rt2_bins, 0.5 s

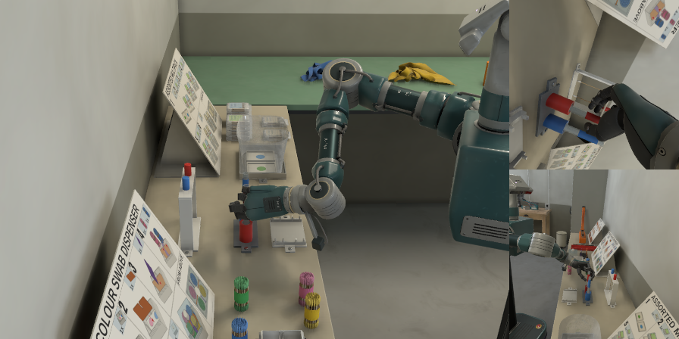R 560 3 105, 66 -65 -37, 70 71 0, 27, tips 15 26 124, 24 68 125, 7 68 125, -10 41 64, -22 40 58. Base. Camera 134 1177 854, 29 -84 -46, -94 -33 1

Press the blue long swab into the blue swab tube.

0 113 147 156 146 138 119 180 128 127 128 128 129 128 128 129 128 128 128 128 128 128 128 128 128 128
